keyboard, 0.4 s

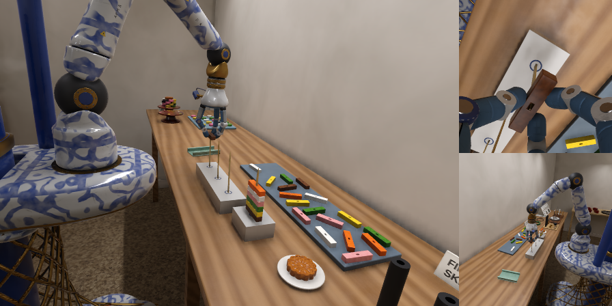R -42 223 883, -3 100 -1, 94 3 34, 19, tips 0 -18 147, 15 10 146, -14 10 146. Base. Camera 383, 2 31 95, 100 -7 0

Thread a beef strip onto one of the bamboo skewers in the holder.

> d2 f64 w1 x15
